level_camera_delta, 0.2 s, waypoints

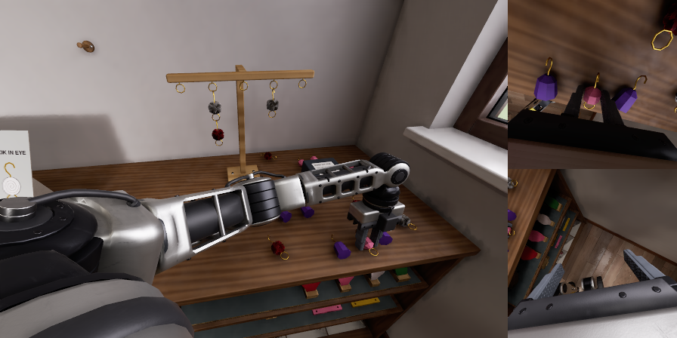R 402 316 6, 23 94 26, 75 0 -66, 110. L 290 451 313, 4 99 -17, 97 0 24, 32. Base. Head 41 35. Camera 1247, 0 57 82, 100 0 0

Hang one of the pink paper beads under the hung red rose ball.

R501500499500499500500 L500486500500500500490 B500500500 E497500
